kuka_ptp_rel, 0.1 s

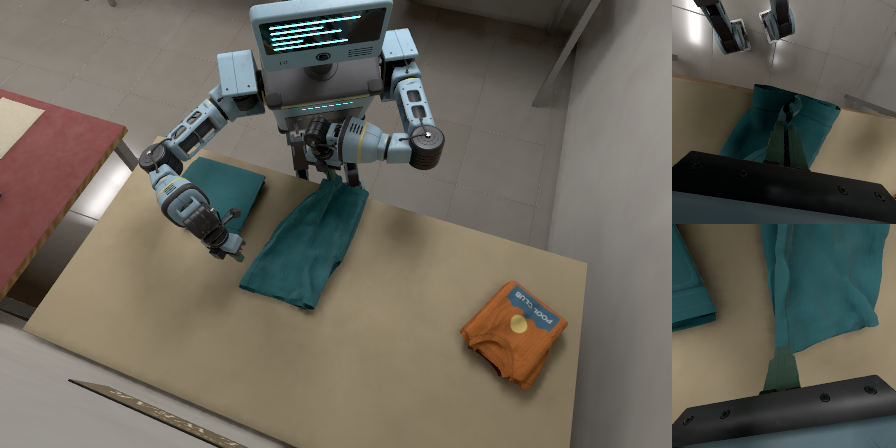R joints 99 58 -58 96 -93 91 -115, 556 -328 110, 13 24 -96, 48 83 27, 0. L joints 123 5 -89 121 93 -98 87, 311 -10 102, 7 13 -99, 48 86 15, 3. Torso joints 362. Base. Camera 1068 -86 1239, -45 5 -89, 16 99 -3

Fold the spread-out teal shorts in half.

R: PTP_REL {A1 0.05, A2 -0.10, A3 -0.03, A4 0.00, A5 -0.05, A6 0.05, A7 0.09}
L: PTP_REL {A1 0.75, A2 -1.47, A3 -2.68, A4 -0.34, A5 -0.75, A6 0.99, A7 0.90}
L: GRIP(0.0)
